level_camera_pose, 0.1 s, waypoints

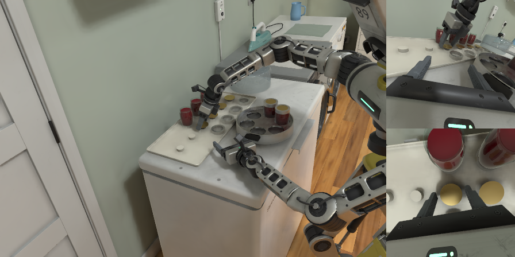R -38 739 1200, -36 92 15, 38 0 92, 67. L 56 722 1022, -40 9 91, 92 0 40, 90. Base. Camera 1619, -6 54 84, 99 10 0
R491685550464592515538500592067 L514681506460509591592500540090 B500500500

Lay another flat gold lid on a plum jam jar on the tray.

R491685550464592515538500592041 L514680506461509591592500540090
